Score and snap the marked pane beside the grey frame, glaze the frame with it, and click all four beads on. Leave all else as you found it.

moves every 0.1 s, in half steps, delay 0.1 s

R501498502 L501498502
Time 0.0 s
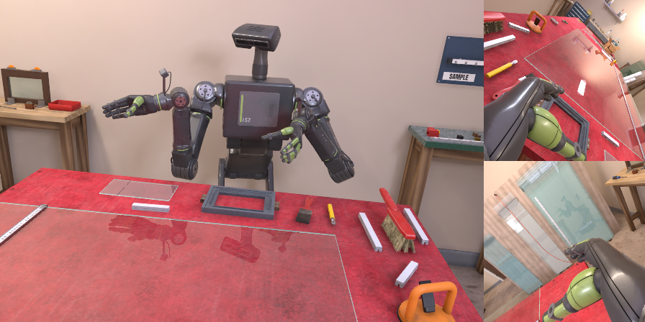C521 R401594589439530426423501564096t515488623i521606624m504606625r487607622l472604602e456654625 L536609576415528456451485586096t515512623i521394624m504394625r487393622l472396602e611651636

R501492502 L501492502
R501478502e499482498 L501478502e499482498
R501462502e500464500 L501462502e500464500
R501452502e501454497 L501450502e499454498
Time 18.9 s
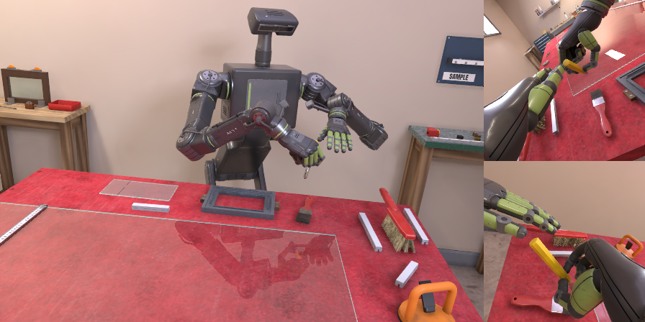C521 R558612544536589529582484444003t518533606i519558608m506546562r490543556l478542551e466614576 L577613567487592462509539592029t556396574i526357597m505347602r482355598l460377586e639618645

R460454522540518478500e461516514 L448500478486500488500
R460454522541518476500 L456500480487500491500
R458454521543516477500i500494497 L469500486490500493500
R459454524542516479500i500494496 L483500494
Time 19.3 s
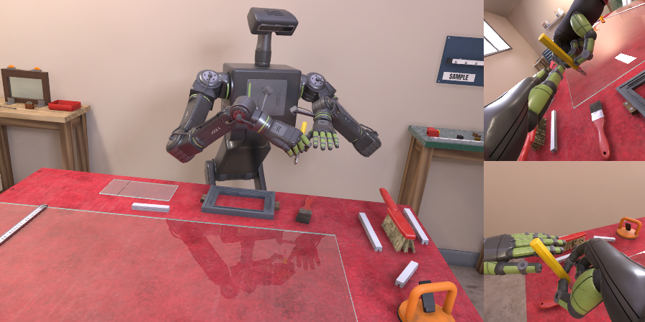C521 R550602549556568547571490430003t518533606i519558608m506546562r490543556l478542551e457618580 L567614562494589454512546588029t556396574i526357597m505347602r482355598l460377586e632622637

R461456523540516480500 L496498500498500499500
R468464519534514482500i501494497
R476474517525510486500 L501498503
R488484510513506493500
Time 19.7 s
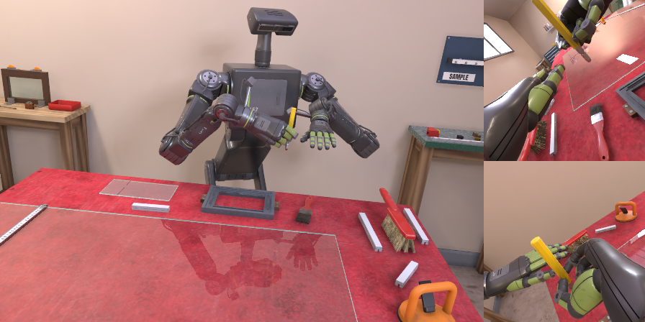C521 R544594554569549554562499422003t518533606i518558608m506546562r490543556l478542551e452621583 L567614562494588453512547587029t556396574i526357597m505347602r482355598l460377586e631623637

hold
hold
R501498503500498500500
hold
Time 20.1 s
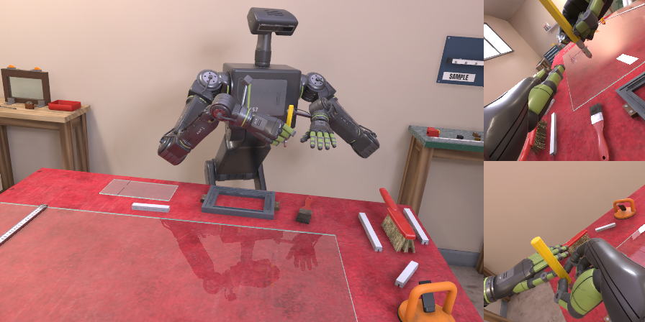C521 R543593554570546555561500421003t518533606i518558608m506546562r490543556l478542551e451622585 L567614562494588453512547587029t556396574i526357597m505347602r482355598l460377586e631623637

R499498502
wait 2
R501498503
R503500504 L502498501
hold
L501498503
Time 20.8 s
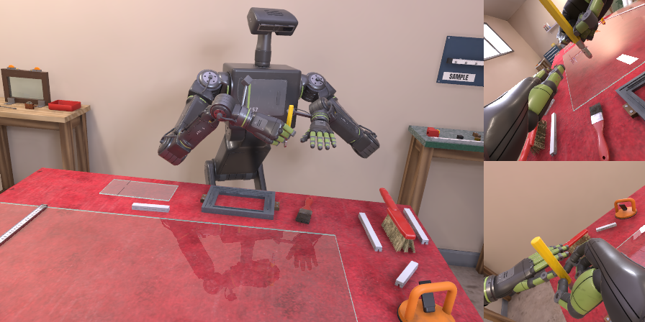C521 R543593554570545555561500421003t518533606i518558608m506546562r490543556l478542551e451622585 L567614562494588453512547588029t556396574i526357597m505347602r482355598l460377586e631623637

hold
hold
B500499497
B500496489
B500491478
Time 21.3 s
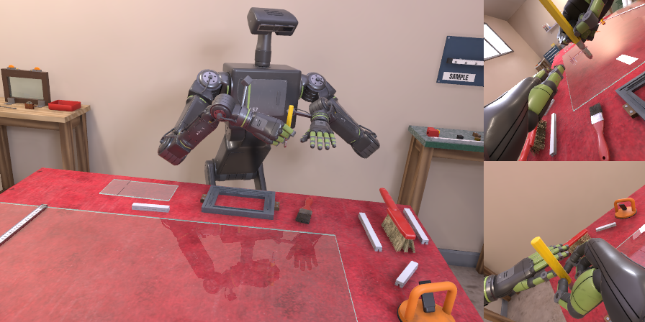C521 R541593554571546554560500420003t518533606i518558608m506546562r490543556l478542551e449622585 L566614561493588453513547587029t556396574i526357597m505347602r482355598l460377586e630623635

B499486466
B499481455
B499477445
B499474437
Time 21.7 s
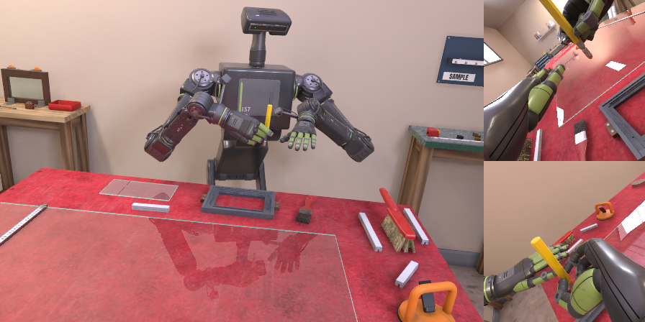C521 R518593551577546544550500413003t518533606i518558608m506546562r490543556l478542551e431622594 L543614555487588455524547585029t556396574i526357597m505347602r482355598l460377586e617623620

B498472431
B498470427
R499496504 B497469424
B497469422
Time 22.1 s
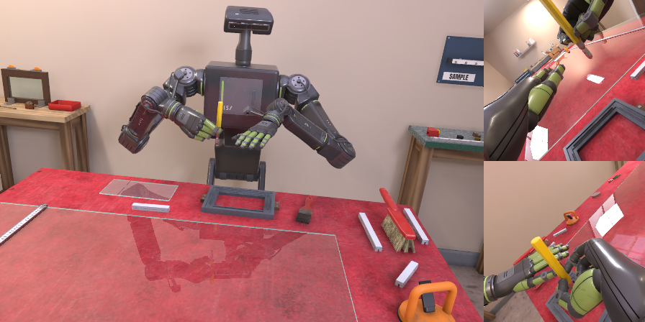C521 R480593553585545526530500404003t518533606i518558608m506546562r490543556l478542551e404622614 L505614551478588459542547578029t556396574i526357597m505347602r482355598l460377586e591623599

B498469423
Rt499503499i501493496 B498470426
B498471430
B498474436
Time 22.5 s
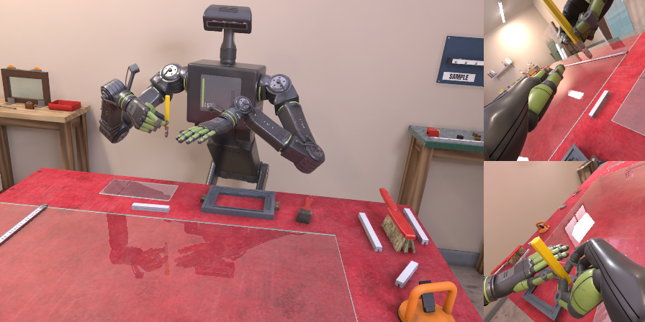C521 R441593564589545507507500400004t517533607i518558608m506546562r490543556l478542551e382622640 L465614557469588465558547566029t556396574i526357597m505347602r482355598l460377586e561623583

B499477444
B499481453
B499485464
B499490475
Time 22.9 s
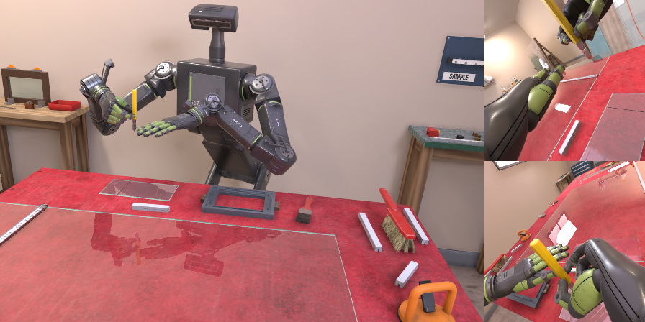C521 R418593576589545493492500400004t517533607i518558608m506546562r490543556l478542551e370622660 L441614565464588470568547557029t556396574i526357597m505347602r482355598l460377586e539622577

B500495487
hold
hold
hold
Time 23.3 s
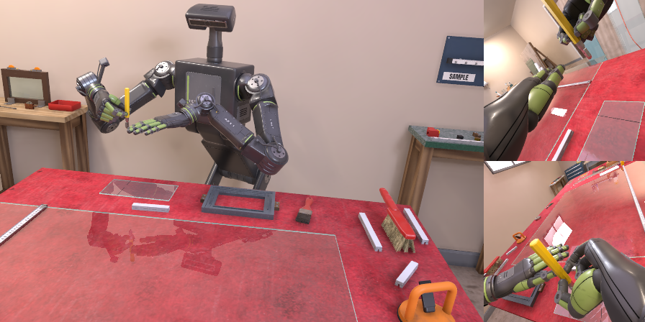C521 R415593578589545491490500400004t517533607i518558608m506546562r490543556l478542551e369622663 L438614566464588470569547555029t556396574i526357597m505347602r482355598l460377586e536622577

hold
hold
R501520504 L497514505
R501544502 L495532506
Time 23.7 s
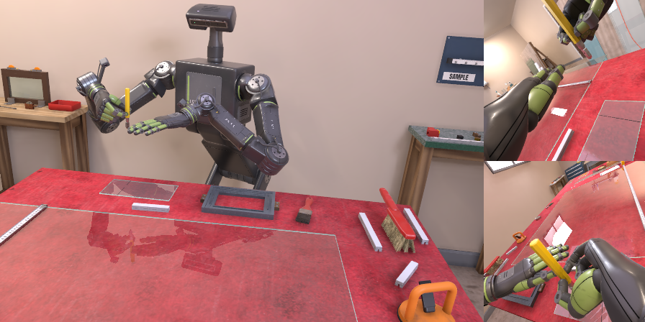C521 R415595578589545491490500400004t517533607i518558608m506546562r490543556l478542551e369623664 L437615567463588470569547555029t556396574i526357597m505347602r482355598l460377586e536623577

R499568502 L493542506500502500500
R497584505500502500500 L494538508
R497592505 L497522505
R497590505
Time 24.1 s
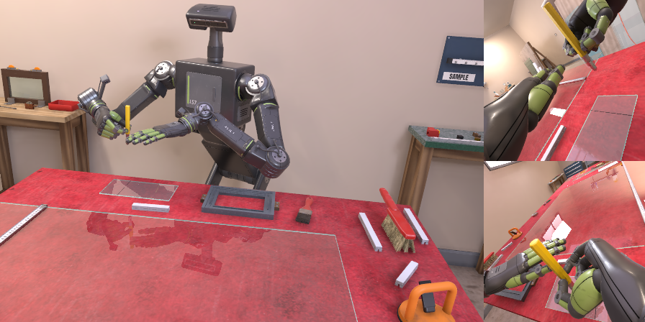C521 R414610578589545491490500401004t517533607i518558608m506546562r490543556l478542551e372629669 L436622568463588471569547555029t556396574i526357597m505347602r482355598l460377586e537627580

R499590504498502501500
R499590504
R499576504
R499554502t501504498
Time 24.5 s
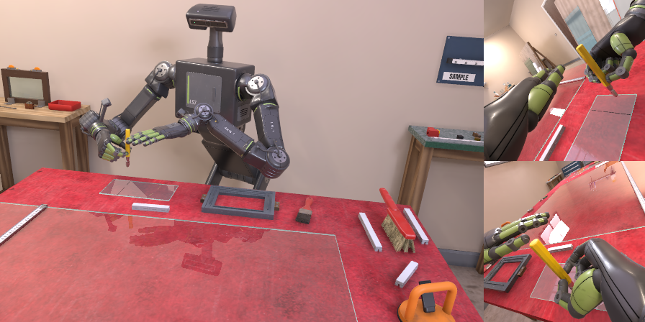C521 R413631579589545490489500401004t517533607i518558608m506546562r490543556l478542551e378638678 L436623568463588471569547555029t556396574i526357597m505347602r482355598l460377586e538627581

R501528502i501494496
hold
hold
hold
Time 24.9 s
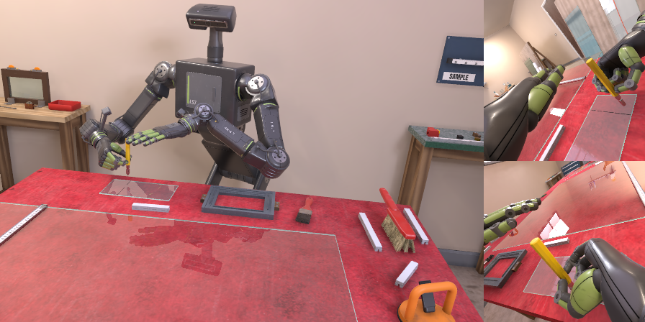C521 R413635579589545490489500401004t518533607i518557608m506546562r490543556l478542551e379639679 L436623568463588471569547555029t556396574i526357597m505347602r482355598l460377586e538627581

hold
hold
Le508476483
Le516456468
Le517448466
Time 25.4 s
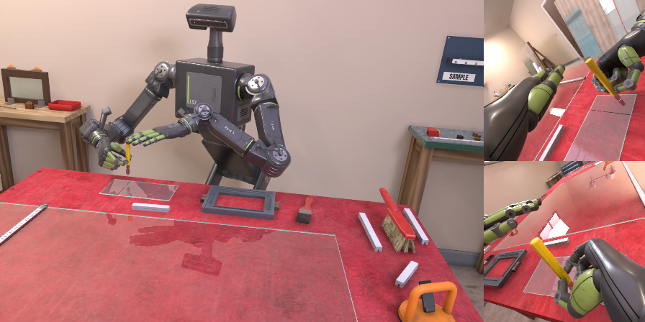C521 R413635579589545490489500401004t518533607i518557608m506546562r490543556l478542551e379639679 L436623568463588470569547555029t556396574i526357597m505347602r482355598l460377586e539622577

Le514446469
Le511448474
hold
hold
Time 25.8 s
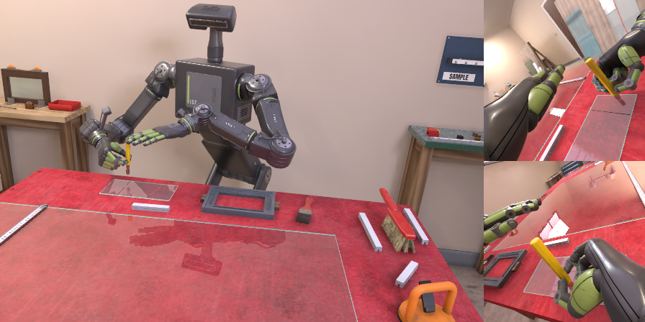C521 R413635579589545490489500401004t518533607i518557608m506546562r490543556l478542551e379638679 L436623568463588470569547555029t556396574i526357597m505347602r482355598l460377586e541613572

hold
hold
R501498483500494500500 L480498487500506500500
R500500465500486500500 L455500474500514500500e481486487
R500502444499480498500 L432502460500522500500e470480482
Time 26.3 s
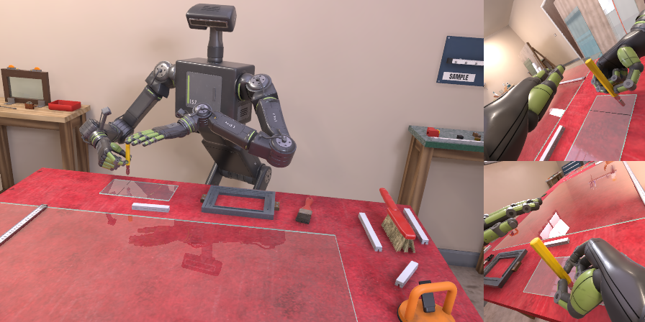C521 R413635576589545493492500400004t518533607i518557608m506546562r490543556l478542551e379637674 L432623566462588472571547552029t556396574i526357597m505347602r482355598l460377586e539612571

R501504431499474498500 L416504449501528502500e457478481
R501502427500472500500t500506497i502493496 L409504445501530502500
R500502429500474500500t500507496i502492495 L414504448501530502500
R501504439500476500500t500508496i502491495 L434508461499522502500
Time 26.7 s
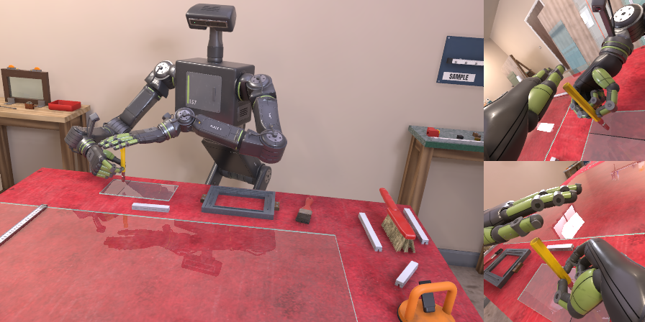C521 R413636562590543510511499401004t518533607i519557608m506546562r490543556l478542551e383628650 L414624555458589481580546537029t556396574i526357597m505347602r482355598l460377586e528606567

R502506449500480500500t500509496i501490494 L455514476499514502500
R502506464500486500500t501510495i502489493 L471520486499510502500
R501508483501494502500 L486520494
R499510498i501489493 L498516501500502500500
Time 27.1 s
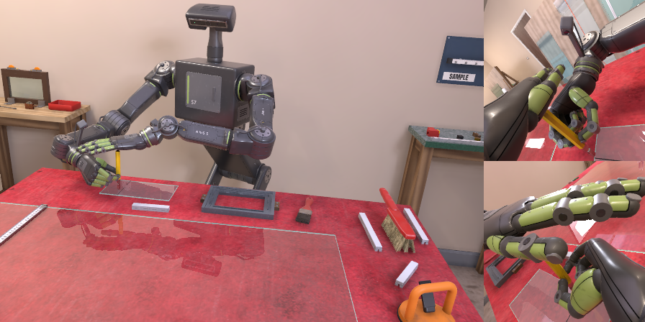C521 R413637552588542522525498403003t517534606i522557608m506546562r490543556l478542551e388616635 L404628550455588485583547528029t556396574i526357597m505347602r482355598l460377586e522605567

Rt501506497i497492495 L501508504
Rt501503499i497494497
Rt501503499i501494497
hold
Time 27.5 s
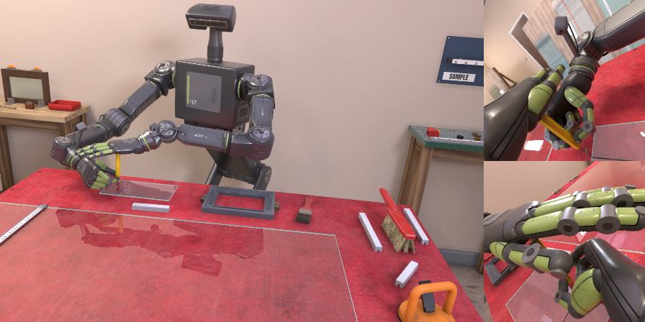C521 R412638552588543522525499403003t517534606i519558608m506546562r490543556l478542551e388616635 L404630550455588485584547528029t556396574i526357597m505347602r482355598l460377586e522606567

R501500502499500498500 L501500502
R499504502500500494500 L499506504
R497506503500500492500 L497512505
R499504502 L497514505
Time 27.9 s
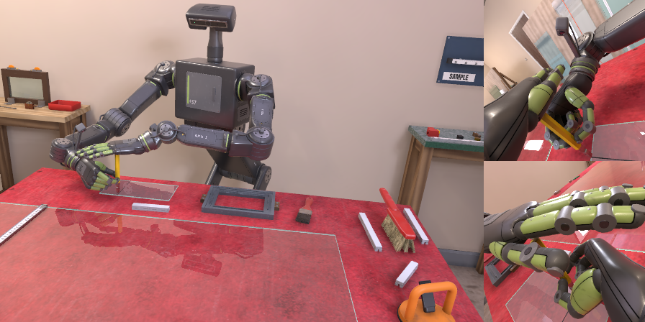C521 R412639552589540522525498403003t518533607i519558608m506546562r490543556l478542551e389615634 L404631551455588485584547528029t556396574i526357597m505347602r482355598l460377586e522607567

R501502502499500498500 L499512504
hold
L501500502
hold
